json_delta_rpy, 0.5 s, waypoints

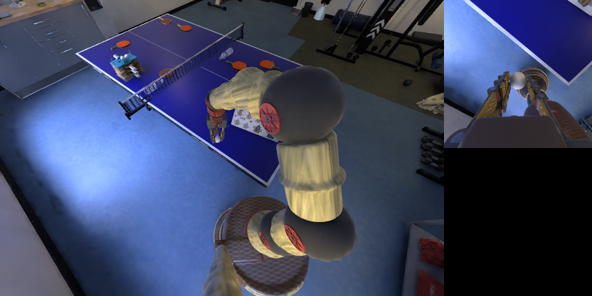R 501 190 342, 0 0 -100, -1 -100 0, 36. Base. Head -3 60. Camera 42 190 1038, 49 -3 -87, -5 -100 0

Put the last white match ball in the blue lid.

{"arm": {"position": {"x": 0.2, "y": -0.2, "z": 0.0}, "grip": 0.26}, "base": {"forward": 44.1, "left": 137.7, "turn_left": -3.5}}
